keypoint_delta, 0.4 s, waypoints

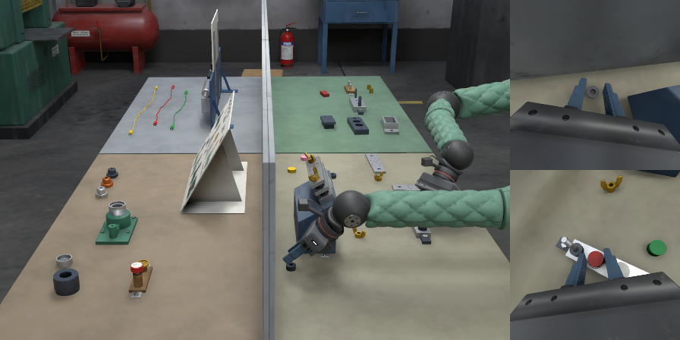R 458 814 1651, -55 73 -41, -60 -1 80, 32. L 85 809 1430, -65 72 25, 35 0 94, 32. Camera 1730, 0 38 93, 100 1 0

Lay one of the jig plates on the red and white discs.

R500492500496499503502499496 L500500500
